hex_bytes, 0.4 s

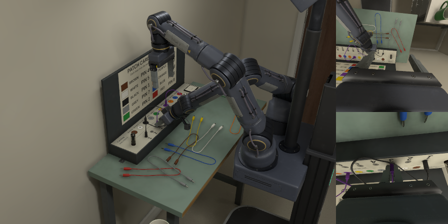R -46 1028 1524, -60 71 37, -52 0 -85, 10. L -18 677 1307, 6 100 -3, -52 1 -85, 100. Base. Camera 1110, 0 53 85, 100 0 0

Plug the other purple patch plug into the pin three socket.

8008008007FB7F7800C74800800800800800800169800800800
